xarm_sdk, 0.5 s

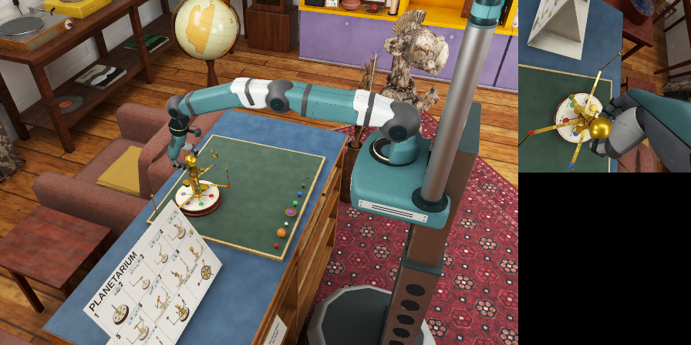R 742 46 222, -25 -47 -85, 57 64 -52, 37, tips 15 21 124, 24 72 125, 6 73 125. Base. Camera 12 1090 1241, 30 -69 -66, -93 -37 -4
arm.set_servo_cartesian([742.5, 45.6, 221.9, -148.4, 5.9, 142.1])
arm.set_gripper_position(326)
arm.move_thumb(14.8, 21.0, 123.8)
arm.move_index(23.8, 72.4, 125.1)
arm.move_middle(5.9, 73.2, 125.2)
base.move(0.0, 0.0, 0.0)

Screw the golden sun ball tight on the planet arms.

arm.set_servo_cartesian([744.3, 43.7, 221.2, -150.2, -1.7, 78.9])
arm.set_gripper_position(193)
arm.move_thumb(16.5, 41.0, 119.0)
arm.move_index(22.7, 62.7, 123.0)
arm.move_middle(5.6, 62.4, 122.0)
